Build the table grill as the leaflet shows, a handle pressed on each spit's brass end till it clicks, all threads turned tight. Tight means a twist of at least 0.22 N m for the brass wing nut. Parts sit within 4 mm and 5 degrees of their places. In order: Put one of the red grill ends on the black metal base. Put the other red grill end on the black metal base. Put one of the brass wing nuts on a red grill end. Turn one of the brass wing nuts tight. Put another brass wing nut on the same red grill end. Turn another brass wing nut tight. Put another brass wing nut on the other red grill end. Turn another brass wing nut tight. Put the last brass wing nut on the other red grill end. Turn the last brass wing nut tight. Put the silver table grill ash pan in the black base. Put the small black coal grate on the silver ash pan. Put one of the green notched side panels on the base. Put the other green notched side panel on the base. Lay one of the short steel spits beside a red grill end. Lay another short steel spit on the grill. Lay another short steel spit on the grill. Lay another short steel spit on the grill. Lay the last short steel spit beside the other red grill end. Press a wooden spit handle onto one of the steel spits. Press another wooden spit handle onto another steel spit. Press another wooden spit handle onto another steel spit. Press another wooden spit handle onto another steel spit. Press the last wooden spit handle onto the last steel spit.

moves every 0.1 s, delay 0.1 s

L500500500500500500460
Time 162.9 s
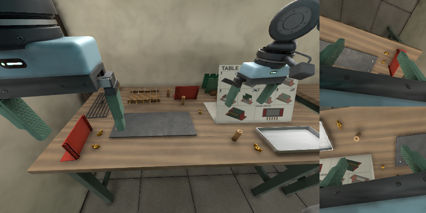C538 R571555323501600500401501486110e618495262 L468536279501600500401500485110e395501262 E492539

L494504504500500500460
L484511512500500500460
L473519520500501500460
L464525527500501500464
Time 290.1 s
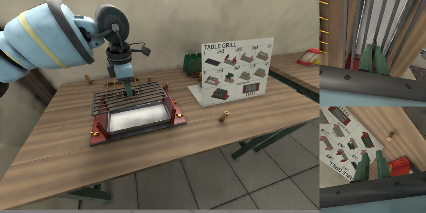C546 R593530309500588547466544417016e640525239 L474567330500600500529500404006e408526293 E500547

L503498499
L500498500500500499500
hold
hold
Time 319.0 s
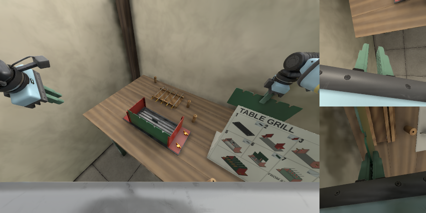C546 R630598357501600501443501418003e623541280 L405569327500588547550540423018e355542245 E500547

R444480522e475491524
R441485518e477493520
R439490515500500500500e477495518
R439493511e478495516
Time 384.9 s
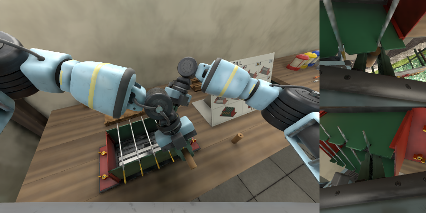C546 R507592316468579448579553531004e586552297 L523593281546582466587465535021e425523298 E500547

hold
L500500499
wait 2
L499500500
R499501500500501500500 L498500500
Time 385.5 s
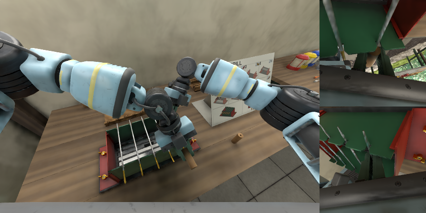C546 R507592316468579447579553532004e585552297 L523593281546582466587465535021e425523298 E500547

L498500500501501500500
R499501500500500500510 L499500500501501500511
hold
hold
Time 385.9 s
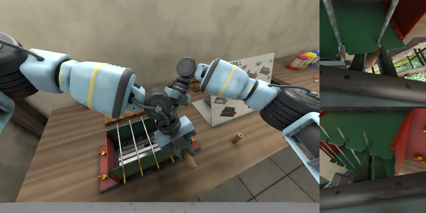C546 R506592316468579447579553531014e585552297 L523593281546582466587465534032e424523298 E500547

hold
hold
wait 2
R504491505 L494489505
R506482510 L486476510501500501500
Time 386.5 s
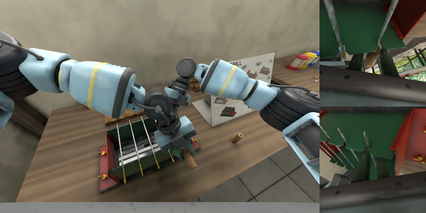C546 R506592316468579447579553531014e585552297 L523593281546582466587465534032e423522298 E500547

R502471509503502502500 L476466513510504503500
R496467503506504503503e508481499 L468462514521508505514
R486477492508506503500 L460465515531512506500
R478493484509506503500 L452472516538514506500
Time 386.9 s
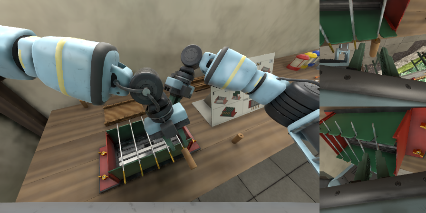C546 R506580319464581454579553531017e588545297 L511578287540590482591464519043e413505289 E500547

R481507487507504502500 L447485517538515505500e456479469
R490513495504503501500 L448494518536514503500e446512480
R496511500502502501500 L459499515528510501500e452525487
L471499512520506500500e465518487
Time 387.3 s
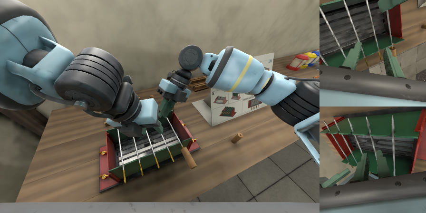C546 R500583314459584464579552531017e590547296 L490573295536590525593469480046e393505279 E500547

R501500499 L478503514512504500500e474514488
L478508520508503500500e476516489
L472513529507503500500e472521486
L464516537509504499500e468527480
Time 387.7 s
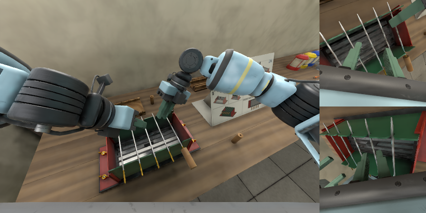C546 R500583314458584464579553531017e590547296 L479575302538584538591473469046e381513273 E500547

L460517541510504499500
L459517541511504499500
L460518541511504499500
L460518541511504499500e479523478
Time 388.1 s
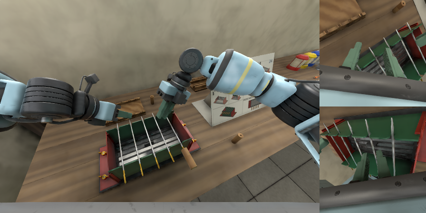C546 R500583314458584464579553531017e590547296 L462582320542577548588477459046e368526263 E500547

L459517541511504499500e486516482
L459516541511504498500
L458516540510504498500e491519489
L458513537510504498500
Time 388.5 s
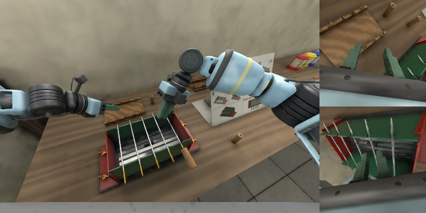C546 R500583314458584464579553531017e590547296 L445589338548567557585482451046e362533256 E500547

L461509532510504498500
L466505526509503498500e497513495
L467503523508503499500e496521494
L466501522507503499500e496527493
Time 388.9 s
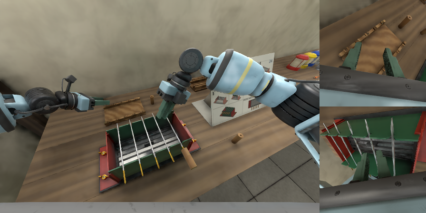C546 R500583314458584464579553531017e590547296 L428593352553557563582486444046e360539253 E500547

L465499521507503498500e497528493
L463499521508503498500
L460499522509504498500
L456497524510504497500
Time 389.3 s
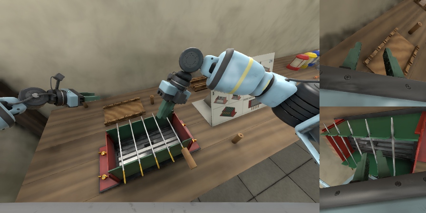C546 R500583314458584464579553531017e590547296 L412593361557548567579490440046e360550252 E500547

L451500519511505496500
L449504510512505496500
L453508492512504496500
R500500500 L461512476511504497500
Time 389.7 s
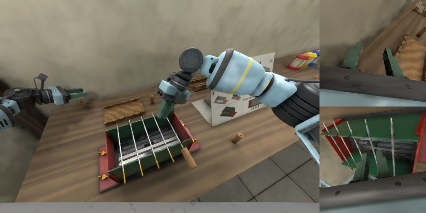C546 R500583314458584464579553531017e590547296 L391593367564534569574495433046e362560252 E500547

L473511474508503498500
L483508480505502498500
L492504490503501499500
L497502497
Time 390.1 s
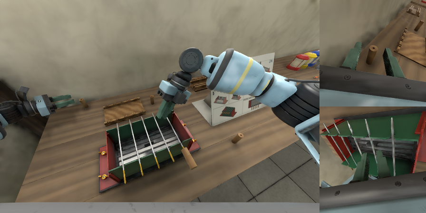C546 R500583314458584464579553531017e590547296 L380598358568524570572500430046e360563247 E500547

hold
hold
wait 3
L501500500
hold
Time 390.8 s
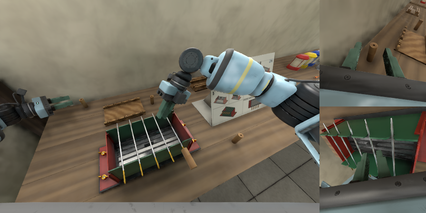C546 R500583314458584464579553531017e590547296 L380598357568524570572500430046e360563247 E500547

hold
hold
R494511498 L507511505500500500496
R488521496 L514520509
R487523495e493509501 L518521513
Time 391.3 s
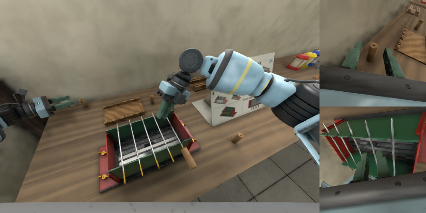C546 R498586314458584464579553531017e588550297 L382601359568524570572500430042e362565249 E500547

R490517495501500500483e495504501 L517515516
R495510496 L517511516
L514507514
L508503509
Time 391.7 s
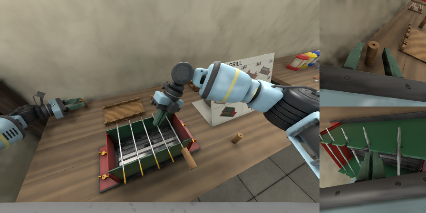C546 R495592312458584465579553532004e587551297 L389607364568524570572500430042e365569254 E500547

hold
hold
L499500500500500500460
L500500500500500500460
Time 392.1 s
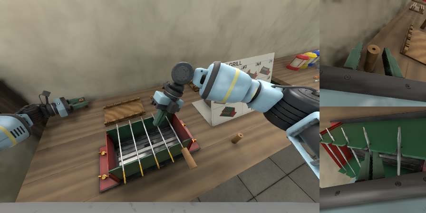C546 R495592312458584465579553532004e587551297 L391608367568524570572500430042e367570256 E500547

L500500500500500500464
hold
hold
hold
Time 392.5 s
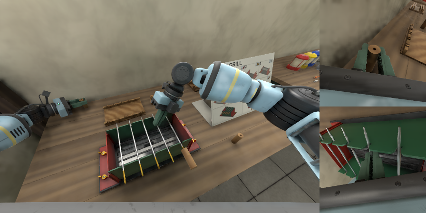C546 R495592312458584465579553532004e587551297 L391608367568524570572500430021e367570256 E500547

hold
hold
hold
L499499500
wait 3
L500486500
L500470500498500500500
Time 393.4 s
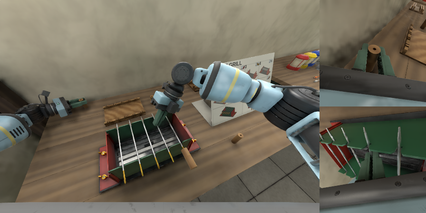C546 R495592312458584465579553532004e587551297 L391607366568524570572500430021e366569255 E500547

L499456500494497502500
L499448500490494504500
L504446498487493505500e486455490
L510449497485493505500
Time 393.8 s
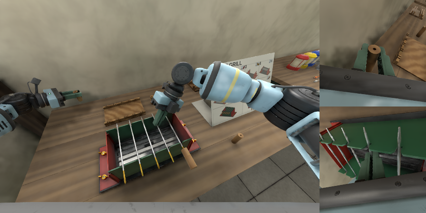C546 R495592312458584465579553532004e587551297 L391587367563534570576496435021e360554251 E500547

L523462494485492505500
L536476491486492504500
L545489488486493503500
L551496487486493503500
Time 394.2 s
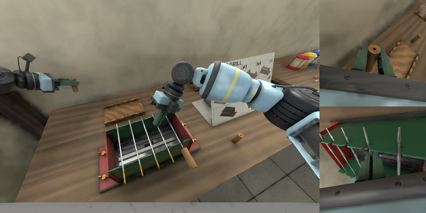C546 R494591312458584465579553532004e587551297 L403573363552552567582489444021e359542250 E500547

L556501485486492503500
L559502482486492502500
L558502478486492502500e513483523
L555502472486492502500e514482523
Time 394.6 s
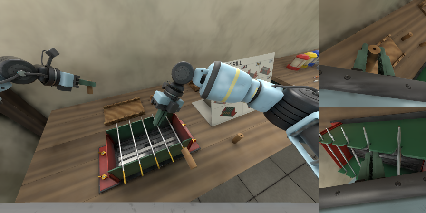C546 R494591312458584465579553532004e587551297 L428573355543568559588482456021e363536258 E500547

L552501466485492501500e515484521
L549502459485492500500e516485520
L547502455485493500500
L545502452485493500500
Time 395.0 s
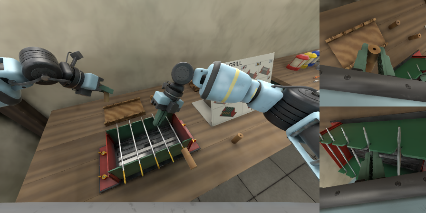C546 R494592312458584465579553532004e587551297 L450574339535580548593476471021e370529267 E500547

L545501452485493499500
L545501452486493499500
L545500452486493499500e528483524
L545500452485493498500e533482524
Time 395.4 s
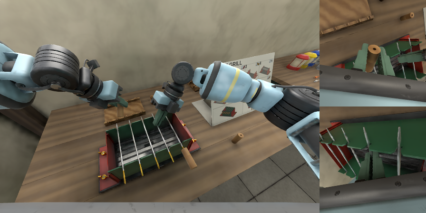C546 R495592312458584465579553532004e587551297 L470575318531589533595472487021e380523277 E500547

L546501452485493498500e535483524
L546501451486493498500
L546500452486493497500
L546501451486493496500
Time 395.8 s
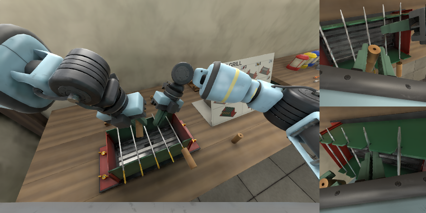C546 R494592312458584465579553532004e587551297 L489575296531594517595469503021e397517287 E500547

L546501452486492496500
L546502453485492496500e547495516
L542511457485493495500e542503514
L529530469485493494500e528521513
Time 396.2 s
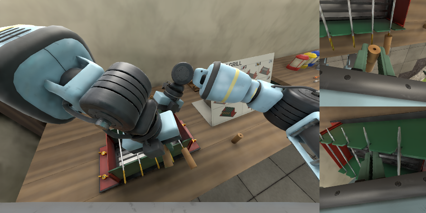C546 R494592312458584465579553532004e587551297 L509576275534594500592466521021e417516295 E500547

L515543483486493495500
R500501500500500500500 L506539493490494496500
L501527498494496497500
L500513500
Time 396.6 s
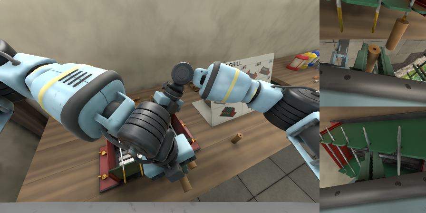C546 R495592312458584465579553532004e587551297 L515592268541590487587466535021e420529298 E500547

hold
L500500500
hold
L499501502
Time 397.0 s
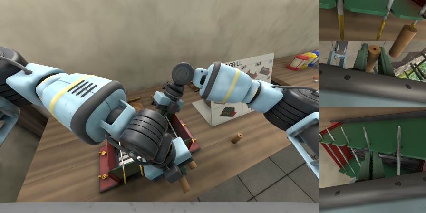C546 R495592312458584465579553532004e587551297 L515594268541590486587466536021e420529299 E500547

L500505506502500501500
L499507508503501501500
L498503507
L497498505
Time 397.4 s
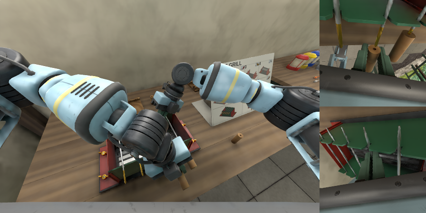C546 R495592312458584465579553532004e587551297 L515596270541591488587465535021e420530299 E500547

L496497504
L496497503
L497497503
L497498504
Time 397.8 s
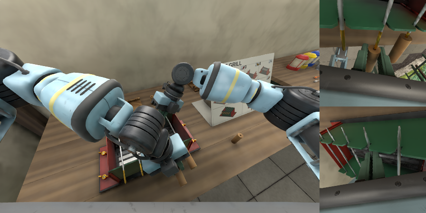C546 R495592312458584465579553532004e587551297 L513594272541591489587465535021e417529298 E500547

L498500505
L498501506
L499501504
hold
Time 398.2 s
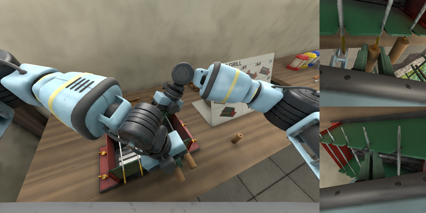C546 R495592312458584465579553531004e587551297 L513594274541591488587465535021e416530298 E500547

hold
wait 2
L497500507
L495500512
R501501498 L495500511
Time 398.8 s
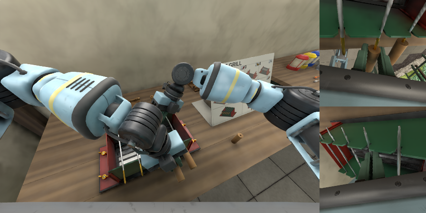C546 R495592312458584465579553532004e587551297 L512594276541591489587465535021e414530298 E500547

R502501496 L497500507
R502501495 L498500506
R502502494 L497500507501499501500
R502502493 L497500507
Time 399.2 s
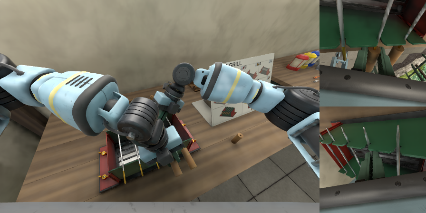C546 R495592312457584466579553531004e588551296 L511594277541590488587465534021e414531297 E500547

R502502492 L497500508
hold
hold
R501501494498497499500 L498500506
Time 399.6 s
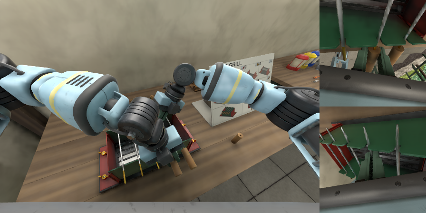C546 R495592312457584467579553531004e589551296 L511594277540591487588466534021e414531297 E500547

R500501497 L499500503e501494499
R500501498 L500500501
R500502500 L500500500
R500502500 L500501499
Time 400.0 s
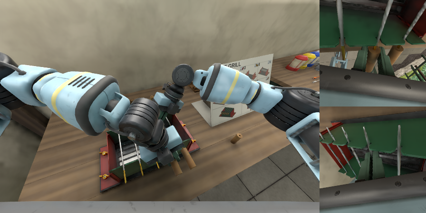C546 R495593312458584465579553532004e587552297 L512596278540591489587466535021e414531298 E500547

hold
hold
L499500500
L498500501
R500501501500500500500
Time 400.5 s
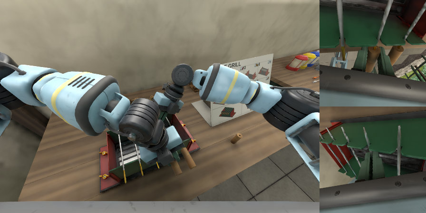C546 R494593312458583465579553531004e587552297 L511595278540591489587466535021e414531298 E500547

R500501500500500500510 L498501501500500500511
hold
hold
hold
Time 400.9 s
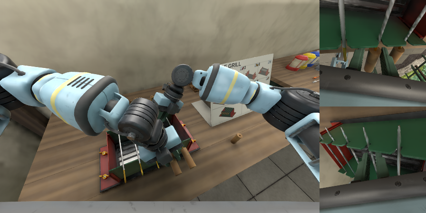C546 R494594312458583465579553531014e587552297 L511596278540591488587466535032e414531298 E500547

hold
hold
hold
R506489505 L495488501
R513478508500501500500 L490474503501501500500
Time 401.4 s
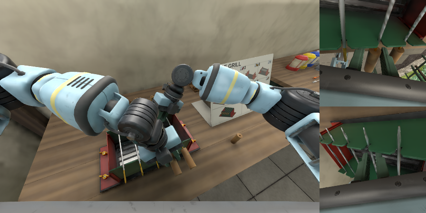C546 R495593312458583465579553531014e588552297 L511595278540591488587466535032e412530297 E500547

R524468507503507500500 L489461504505504502500
R533464503506514499500e539477485 L490457508510508505514
R542461501508518499500e547474478 L488464525517512507500
R545462500508519499500e548477473 L484478544522514508500
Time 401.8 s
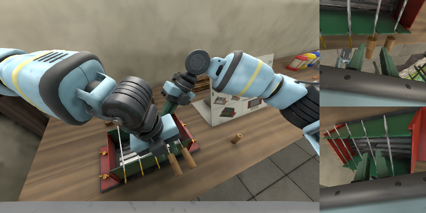C546 R506579315454586476583551523014e602543291 L506579282536593496591466523044e409519293 E500547

R547467500508520498500e546480469 L480491557522515507500
R550471500509521497500e543482465 L479497561522515506500
R555478499509521496500e542486460 L479499562522514504500
R558486498508520496500e539492457 L481500561522514503500
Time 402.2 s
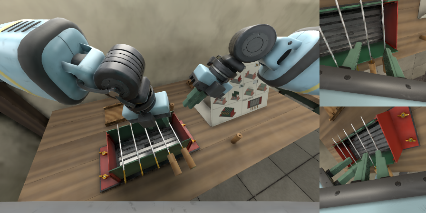C546 R528565315454589503589546503014e622535275 L498575306529594520596472492046e404517290 E500547

R560492499507520495500e536497455 L481501561522515502500
R561496499507520494500e533499454 L481504560523515500500
R561494498507520494500 L482510559523515499500e479518494
R561488497506521493500 L484517556524515498500
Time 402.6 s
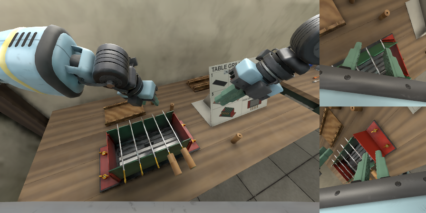C546 R554561315465590527589541480014e636534255 L490576333535583543591481463046e395523288 E500547

R559481497505521493500 L487525551524515496500
R557476498505520492500 L488534547522515494500
R552473498505519492500 L489536542521514494500e489540497
R546473498504517493500 L491535535519513494500
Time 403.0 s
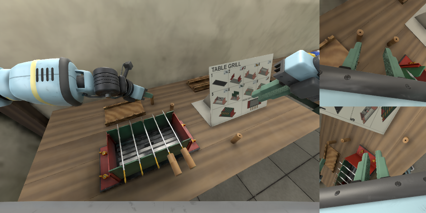C546 R580552314485589543583535457014e642534241 L484587355551563559580492440046e389539287 E500547

R536478498502513494500 L494527525514510494500
R524485499501509496500 L496519517509507495500
R512492500500505497500 L498510509505504497500
hold
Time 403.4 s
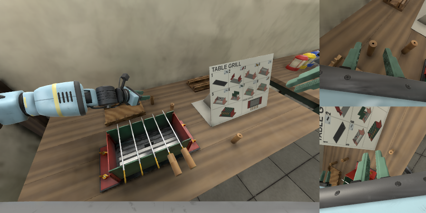C546 R594544313499588547576531443014e642533239 L481597365562548562571500429046e388549286 E500547

R500500500500500500500
hold
hold
hold
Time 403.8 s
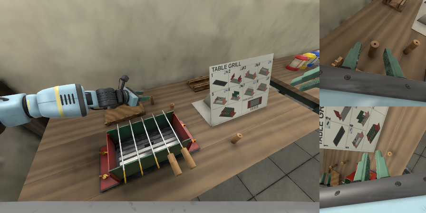C546 R594544313500588547576530443014e642533239 L481597365563547562570500429046e388549286 E500547

Re499505504 L507511503500500500496
L514522507
L518526510500500501500
L518518514
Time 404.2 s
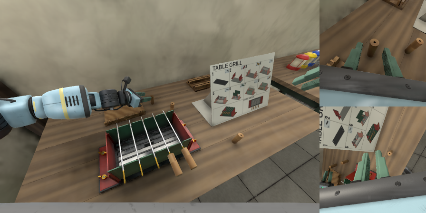C546 R594542312500588547576530443014e642532239 L485602366563547562570500429042e393554288 E500547

L517518513
L514512513
L508506508
L502502503
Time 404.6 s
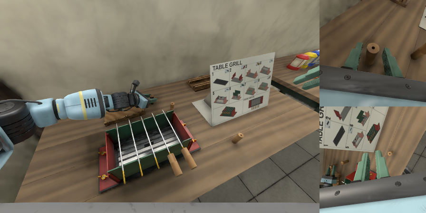C546 R594542312500588547576530443014e642533239 L492608372563547562570500429042e400558292 E500547

hold
L499500500500500500460
L500500500500500500460
L500500500500500500464
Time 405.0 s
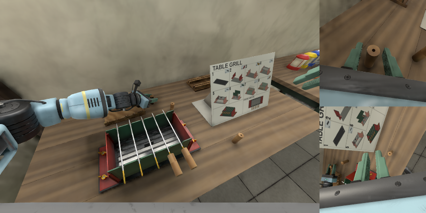C546 R594542312500588547576530443014e642533239 L492608372563547562570500429029e400558292 E500547

hold
hold
hold
R487505501499495502503 L500486499
R472510501498490504500 L500471495498499501500e495474502
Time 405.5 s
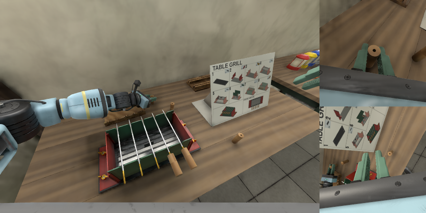C546 R594542312499588547577530443015e642533240 L492608372563547562570500429020e400556292 E500547

R458515501496486506500 L502460483492495503500e494458502
R449519501494483508500 L503458469486492505500e495448500
R444521501493481509500 L503455461483490506500e498445498
R443521500493480509500 L503455457482490506500e501449496
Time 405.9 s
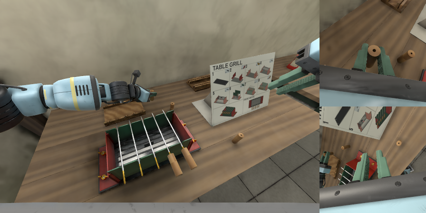C546 R574549313481590538584535459017e639533249 L493591363555558560576495435020e398536292 E500547

R442521500492479509500 L504456454480490506500
R442521500492479508500 L505458452480490505500
R443522500491480507500e476505539 L506465447479490505500e511461494
R443522499490480506500e471506541 L507473441478489504500e511466494
